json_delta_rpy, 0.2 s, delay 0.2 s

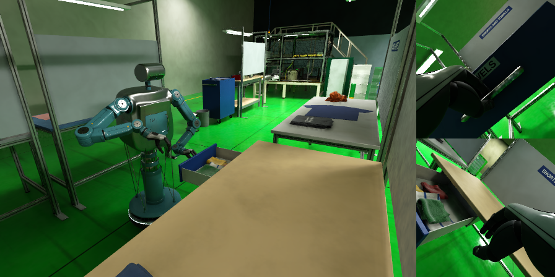R 436 -189 908, 28 13 -95, 86 40 30, 28, tips 15 25 125, 21 68 125, 4 68 126. L 372 156 685, 76 4 -65, -64 -3 -76, 0, tips 16 -41 122, 22 -52 124, 5 -50 123. Base. Camera 1432 -1011 1435, -59 73 -34, 79 62 -3

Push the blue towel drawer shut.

{"left": {"position": {"x": 6.7, "y": 0.3, "z": 0.1}}}
